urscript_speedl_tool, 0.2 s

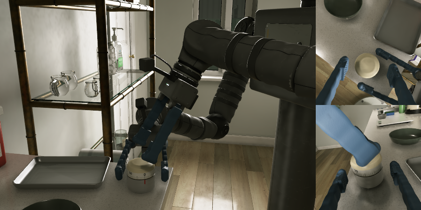R -37 334 619, -7 26 -96, -100 0 7, 88. L -27 263 604, -49 86 -14, -27 0 96, 81. Camera 360, 0 27 96, 100 0 0

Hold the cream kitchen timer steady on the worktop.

speedl(in_tool([0.001, 0.003, 0.057, 0.00, 0.00, 0.00]), a=5) # right
rq_move(74) # right
speedl(in_tool([0.000, 0.000, 0.000, 0.00, 0.00, 0.00]), a=5) # left
rq_move(89) # left
